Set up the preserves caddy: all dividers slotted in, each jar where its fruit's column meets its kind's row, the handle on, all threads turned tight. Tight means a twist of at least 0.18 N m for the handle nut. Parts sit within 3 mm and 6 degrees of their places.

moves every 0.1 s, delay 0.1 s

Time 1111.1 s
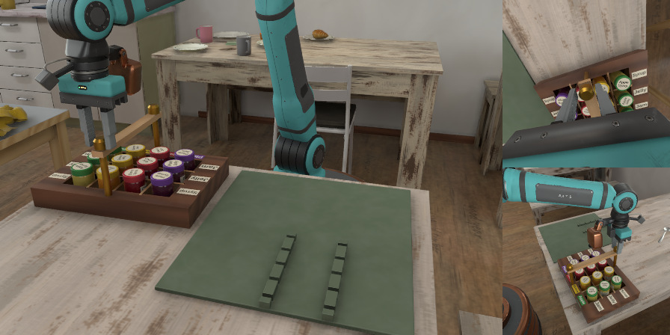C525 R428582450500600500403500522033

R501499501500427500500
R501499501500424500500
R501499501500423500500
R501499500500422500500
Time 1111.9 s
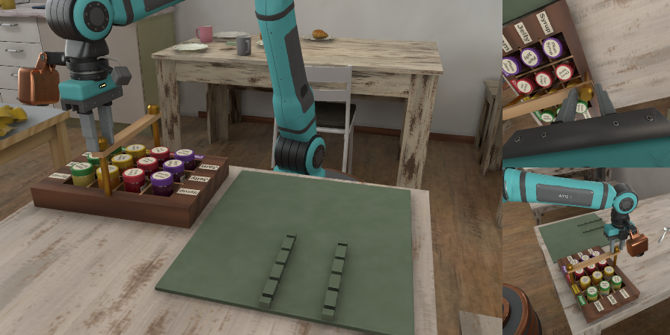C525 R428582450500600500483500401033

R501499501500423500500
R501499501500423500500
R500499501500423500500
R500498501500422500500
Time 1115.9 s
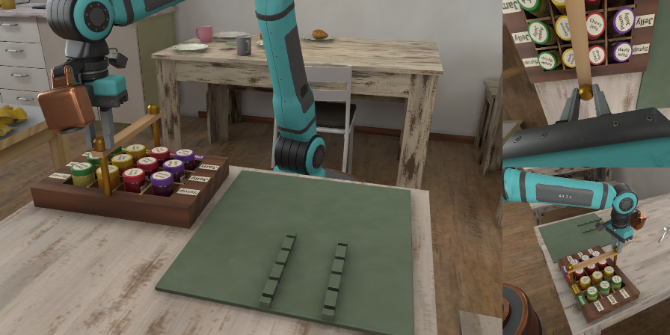C525 R428582450500600500594500465024

R501498501500578500500
R501498501500578500500
R501498501500577500500
R501498501500577500500
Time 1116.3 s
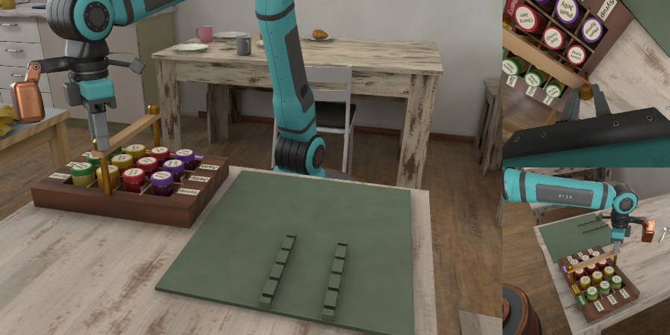C525 R428582450500600500537500407024

R501498501500577500500
R501498501500578500500
R501498501500578500500
R501498501500578500500
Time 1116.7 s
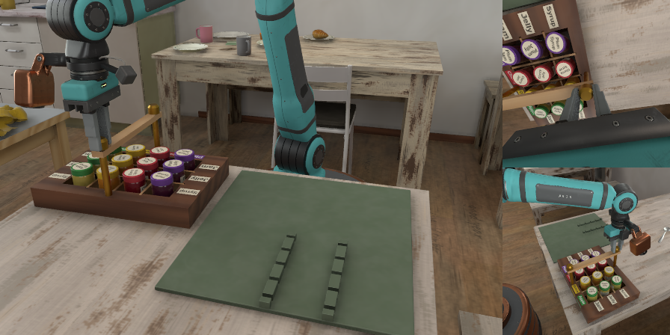C525 R428582450500600500456500410024

R501498500500577500500
R501498500500577500500
R501498500500577500500
R501498500500577500500
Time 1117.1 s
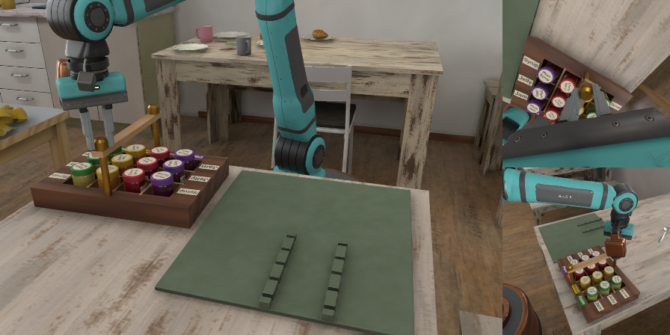C525 R428582450500600500404500472024

R501498500500574500500
R501498500500555500500
hold
hold
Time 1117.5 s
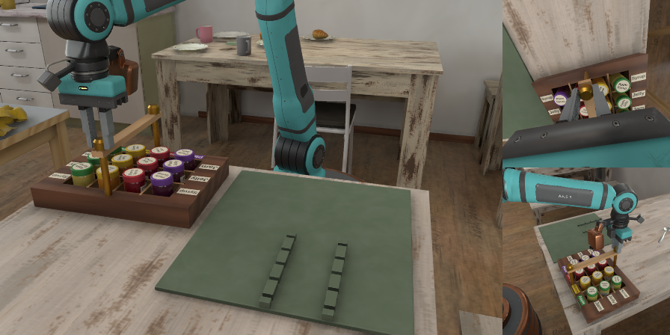C525 R428582450500600500407500536024

hold
hold
hold
R501498500500500500510
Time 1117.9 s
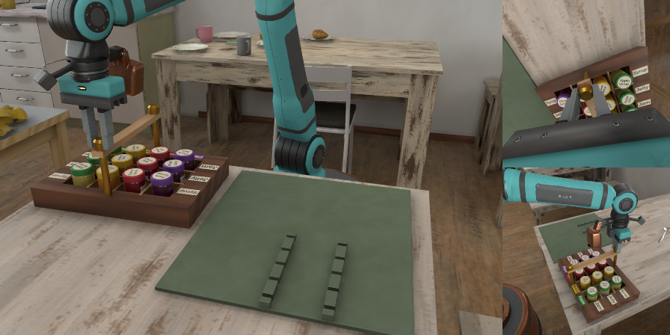C525 R428582450500600500408500540024

hold
hold
R501499501
R501499501500496500500
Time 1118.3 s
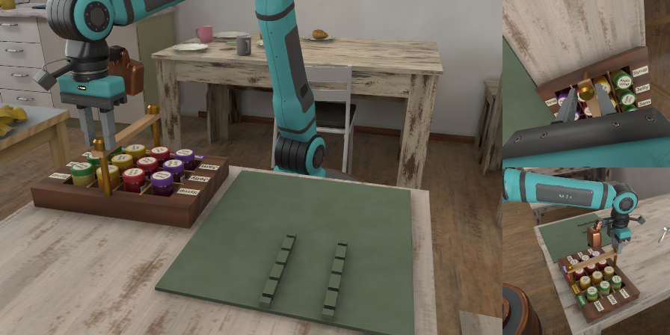C525 R428582450500600500408500540034

R501499501500478500500
R501499501500456500500
R501499501500439500500
R501499501500430500500
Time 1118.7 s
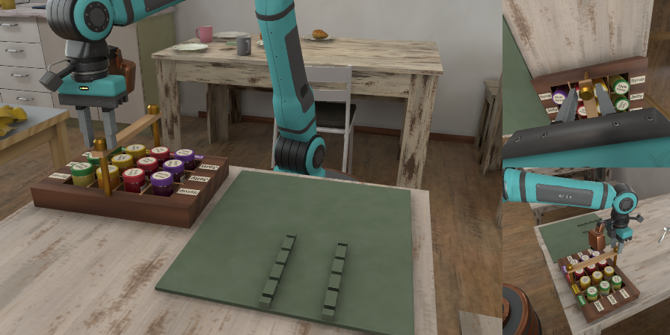C525 R428582450500600500400500506034

R501498501500428501500
R501498500500427501500
R501498500499427501500
R501499500500426500500
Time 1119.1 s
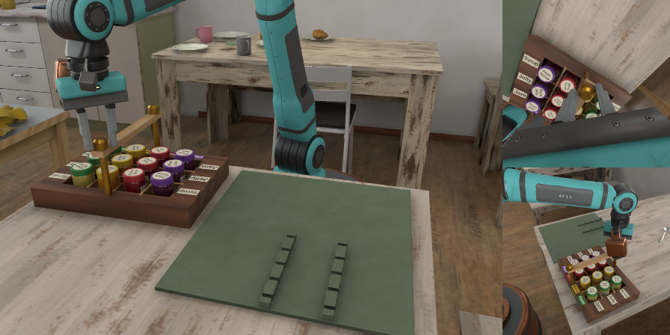C525 R428582450500600500425500434034

R501499501500426500500
R501499501500426500500
R501499501500427500500
R501498501499427500500
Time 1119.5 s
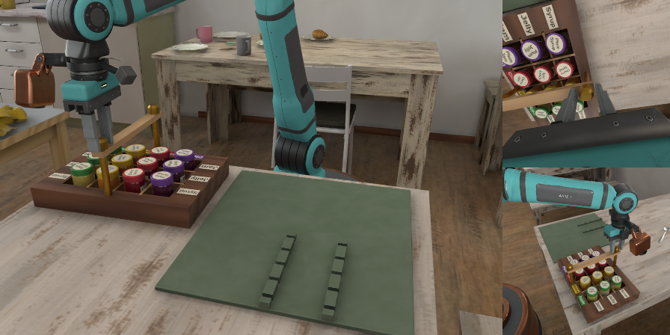C525 R428582450500600500494500400034

R500498501499427500500
R500498501499426500500
R501499501500426500500
R501499500500426500500
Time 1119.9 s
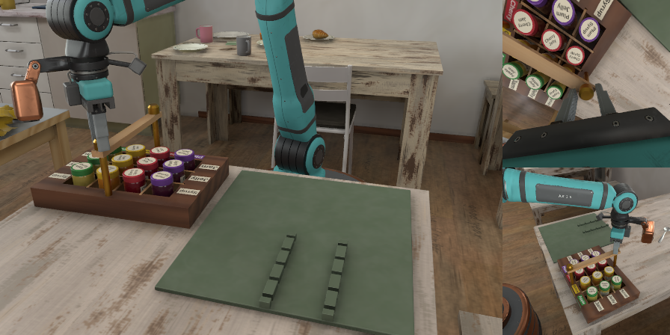C525 R428582450500600500567500425034

R501499500500426500500
R501499500500427500500
R501498501500427500500
R501498501500427500500
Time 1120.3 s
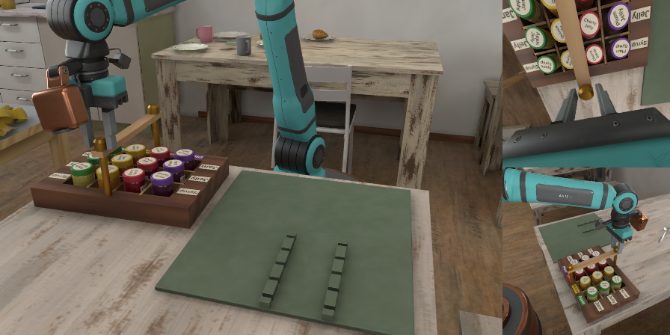C525 R428582450500600500600500495034

R501498501500426500500
R501499501500426500500
R501499501500426500500
R500499501500430500500
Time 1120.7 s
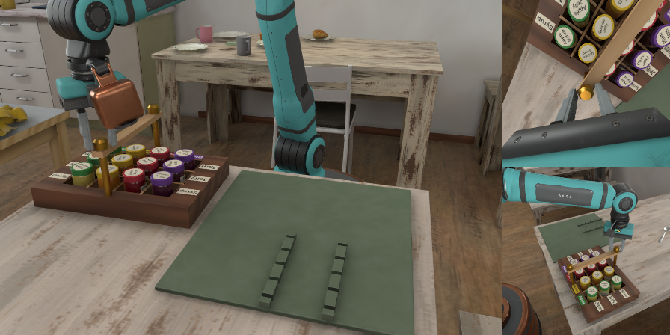C525 R428582450499600500574500568034

R500499500500449500500
R500499500500470500500
R501499500
R501498501500496500493
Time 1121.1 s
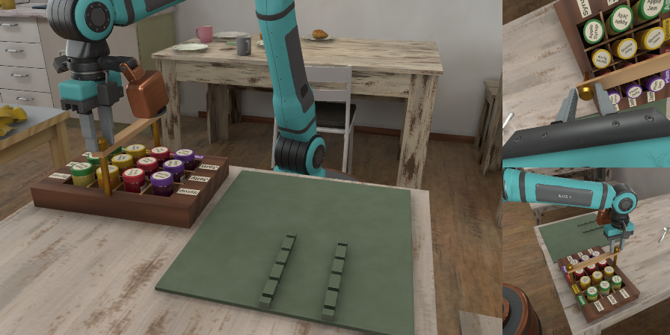C525 R428582450500600500537500593034

hold
R501498501500500500493
hold
R501499501500504500493
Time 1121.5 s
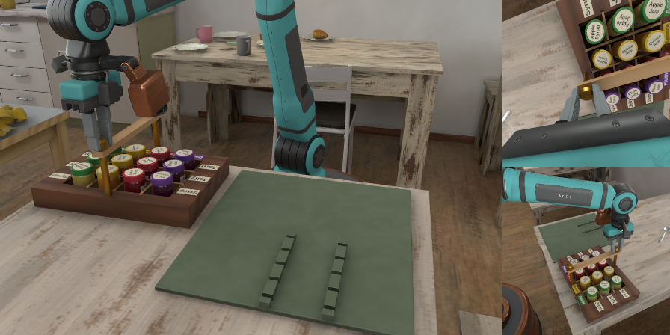C525 R428582450500600500536500593024

R501499501500522500500
R501499501500543500500
R501499500500560500500
R501499500500568500500
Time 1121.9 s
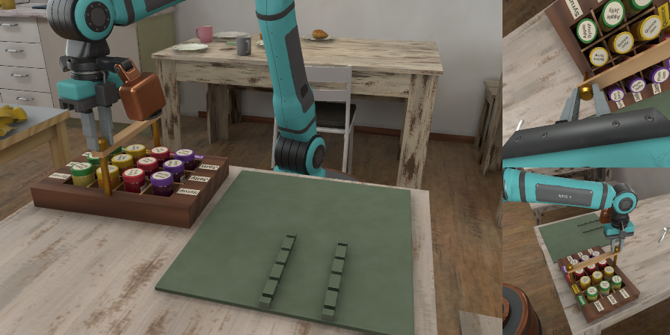C525 R428582450500600500565500576024

R501499500500571500500
R501499500500572500500
R501499501500572500500
R501499501499572500500
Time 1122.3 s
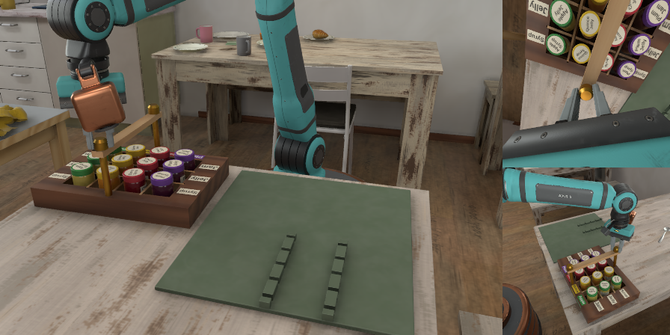C525 R428582450500600500600500509024

R501499501499572500500
R501499501499572500500
R501499500499572500500
R501499500499572500500
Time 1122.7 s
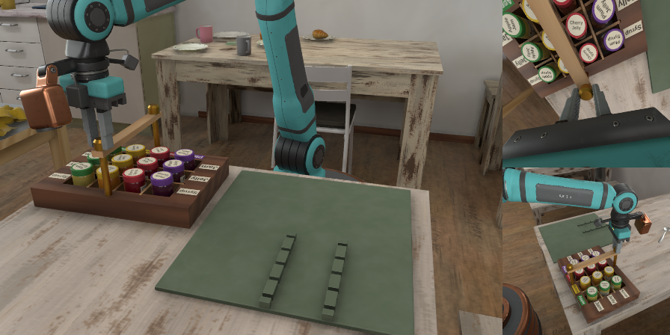C525 R428582450500600500578500437024

R501499500499572500500
R501499500499572500500
R501499500499572500500
R501499500500572500500
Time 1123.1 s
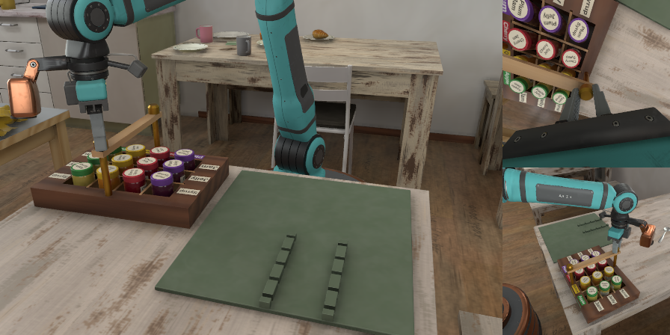C525 R428582450500600500511500401024

R501499501500572500500
R501499501500569500500
R501499501500551500500
R501499501500531500504
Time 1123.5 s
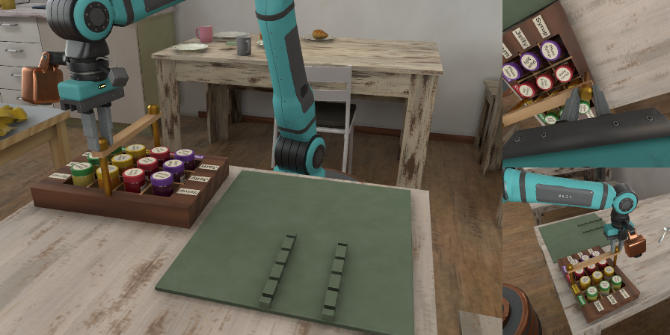C525 R428582450500600500444500417024

hold
hold
hold
hold
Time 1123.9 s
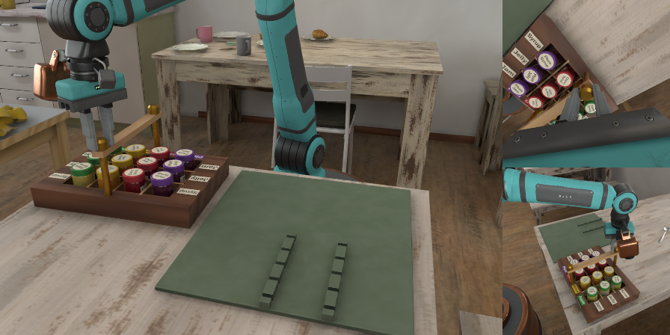C525 R428582450500600500435500424024

hold
hold
R501499501500502500516
hold
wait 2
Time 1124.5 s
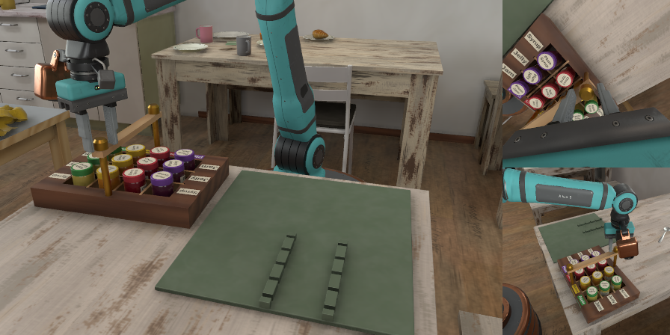C525 R428582450500600500434500424040

hold
hold
R501493500500500501520
R501486500
R501472501
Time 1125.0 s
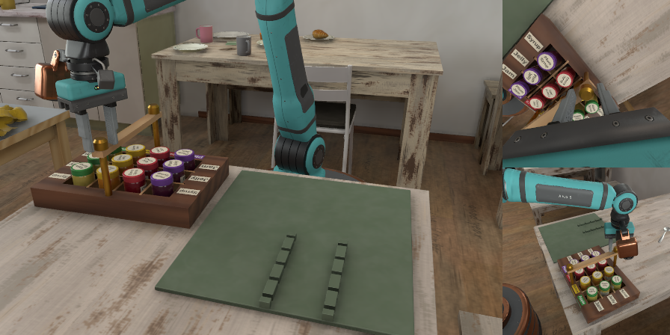C525 R428581450500600500434500425053

R501459501500500500500
R500450501
R501447501
R501456501
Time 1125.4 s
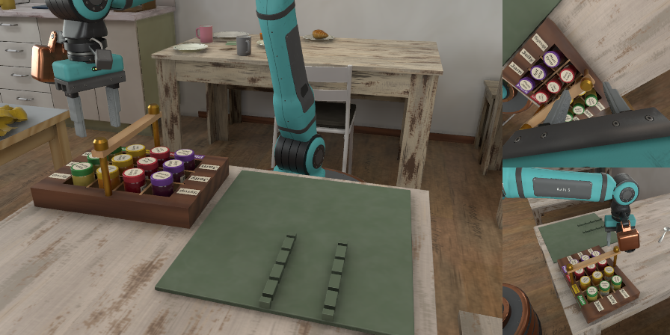C525 R428570450500600500434500425060

R501467501
R501481501
R501490500
hold
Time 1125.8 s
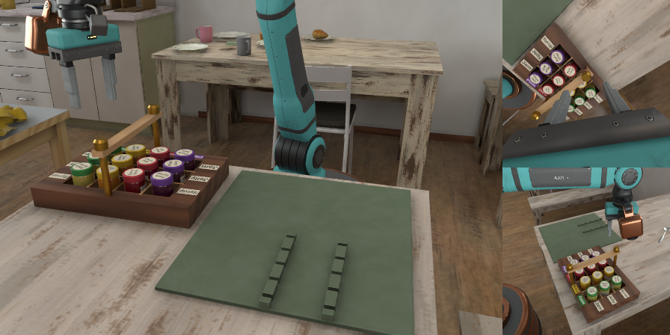C525 R428560450500600500434500425060

hold
hold
hold
hold
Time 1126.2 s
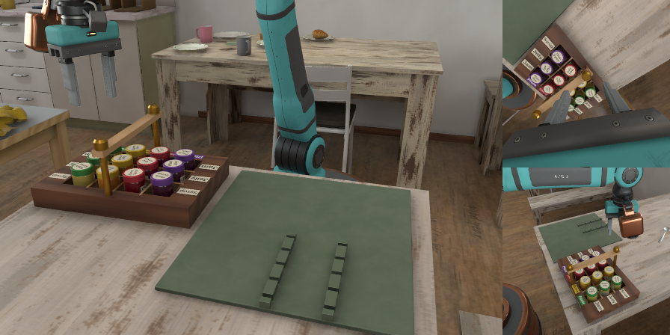C525 R428560450500600500434500425060

hold
hold
hold
hold
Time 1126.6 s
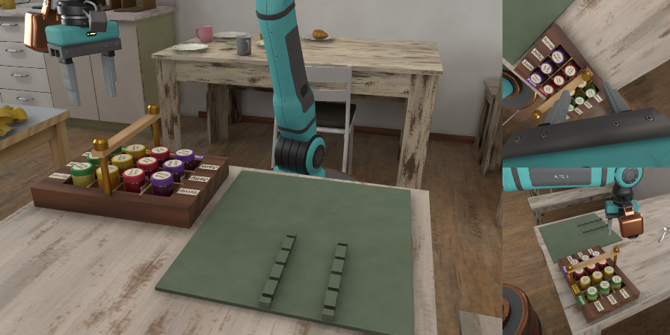C525 R428560450500600500434500425060

done
